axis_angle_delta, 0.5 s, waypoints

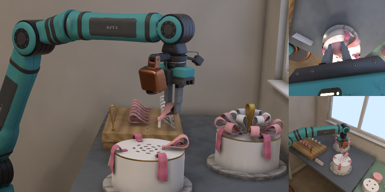R 556 -624 217, 0 0 -100, 46 -89 0, 23. Base. Camera 38 -1865 521, 32 93 -20, 95 -32 3

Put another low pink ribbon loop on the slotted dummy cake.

position: 0.0 -0.7 -1.2; rotation: -0.15 -0.07 -0.99 2.8; gripper: 2.1
base: 0.0 0.0 0.0
